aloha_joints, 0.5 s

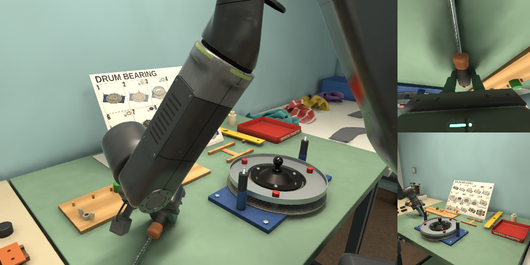R joints -5 47 103 -46 44 134, 518 -116 867, -1 -50 -87, 100 -2 0, 33. Torso joints 464. Base. Camera 320 348 1239, 24 -91 -34, -96 -27 2
[-0.089, 0.820, 1.798, -0.801, 0.766, 2.339, 0.30, 0.464, 0.000, 0.000, 0.000]

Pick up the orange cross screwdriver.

[-0.064, 0.799, 1.784, -0.709, 0.735, 2.234, 0.43, 0.464, 0.000, 0.000, 0.000]
